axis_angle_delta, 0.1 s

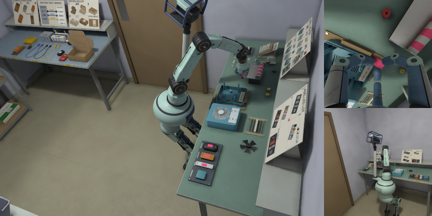R 330 359 127, 5 9 -99, 99 13 6, 21, tips 0 -18 131, 17 9 132, -17 8 132. Base. Camera 849 -1249 1569, -47 53 -71, 85 50 -18

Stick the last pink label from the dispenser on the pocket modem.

position: 0.2 -6.3 0.5; rotation: 0.08 -1.00 0.01 2.6; gripper: 0.6; thumb: 0.0 0.0 0.0; index: -0.3 0.0 -0.2; middle: 0.3 -0.1 -0.1
base: 0.0 0.0 0.0
